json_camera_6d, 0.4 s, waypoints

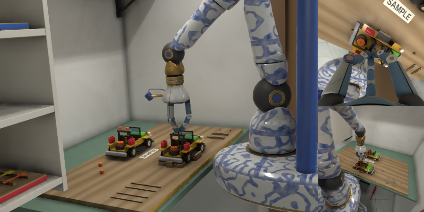R 63 74 1365, 7 98 20, 48 -20 85, 4, tips 0 -9 147, 9 5 147, -9 5 147. Base. Camera 471, -6 -98 -20
{"arm": {"position": [0.063, 0.074, 1.365], "rotation": [-0.875, -0.039, 0.482, 0.479, -0.204, 0.854], "gripper": 0.004, "thumb": [0.000, -0.009, 0.147], "index": [0.009, 0.005, 0.147], "middle": [-0.009, 0.005, 0.147]}, "base": [0.000, 0.000, 0.000]}

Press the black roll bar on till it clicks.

{"arm": {"position": [0.062, 0.078, 1.363], "rotation": [-0.875, -0.039, 0.482, 0.479, -0.204, 0.854], "gripper": 0.000, "thumb": [0.000, -0.008, 0.147], "index": [0.007, 0.004, 0.147], "middle": [-0.007, 0.004, 0.147]}, "base": [0.000, 0.000, 0.000]}
